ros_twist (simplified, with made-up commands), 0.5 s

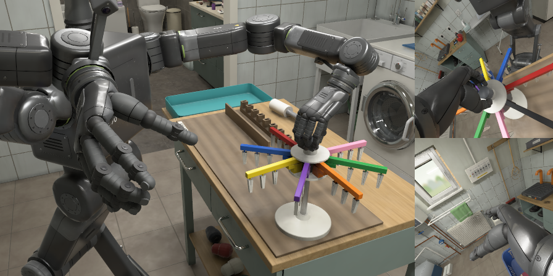R 422 -379 506, 91 4 -42, 8 -99 8, 96, tips 15 -12 123, 21 106 124, 4 106 125, -13 107 122, -28 104 102. L 486 175 260, 0 1 -100, 61 79 1, 33, tips 15 -22 125, 22 -71 125, 4 -70 125, -13 -66 121, -28 -70 110. Base. Camera 617 -690 724, -38 80 -47, 91 41 -3

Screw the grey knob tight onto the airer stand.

right_twist: {linear: {x: -0.001, y: 0.003, z: 0.001}, angular: {x: 0.00, y: 0.00, z: 0.00}}
right_gripper: {position: 0.096}
right_thumb: {thumb_x: 0.000, thumb_y: 0.000, thumb_z: 0.000}
right_index: {index_x: 0.000, index_y: 0.000, index_z: 0.000}
right_middle: {middle_x: 0.000, middle_y: 0.000, middle_z: 0.000}
right_ring: {ring_x: 0.000, ring_y: 0.000, ring_z: 0.000}
right_little: {little_x: 0.000, little_y: 0.000, little_z: 0.000}
left_twist: {linear: {x: -0.001, y: -0.002, z: 0.001}, angular: {x: -0.01, y: 0.00, z: 1.93}}
left_gripper: {position: 0.044}
left_thumb: {thumb_x: 0.000, thumb_y: 0.005, thumb_z: 0.000}
left_index: {index_x: 0.000, index_y: -0.004, index_z: 0.000}
left_middle: {middle_x: 0.000, middle_y: -0.006, middle_z: 0.000}
left_ring: {ring_x: 0.000, ring_y: -0.016, ring_z: 0.000}
left_little: {little_x: 0.000, little_y: -0.014, little_z: 0.000}
cmd_vel: {linear: {x: 0.000, y: 0.000}, angular: {z: 0.000}}
